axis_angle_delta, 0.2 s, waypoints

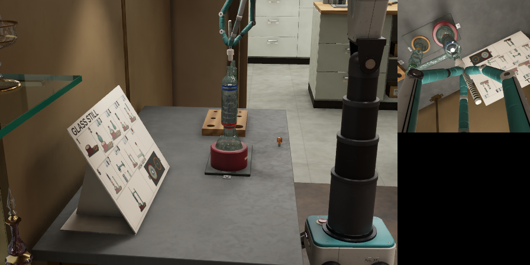R 456 220 394, 27 16 -95, 80 50 31, 4, tips 0 -9 199, 7 4 199, -7 4 199. Base. Camera 488 1763 648, 4 -94 -33, -100 -4 -1

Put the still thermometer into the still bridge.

position: 0.0 0.2 -0.3; rotation: 0.73 -0.25 0.64 0.5; gripper: 0.0; thumb: 0.0 0.6 -0.2; index: -1.0 -0.5 -0.4; middle: 1.0 -0.5 -0.3
base: 0.0 0.0 0.0
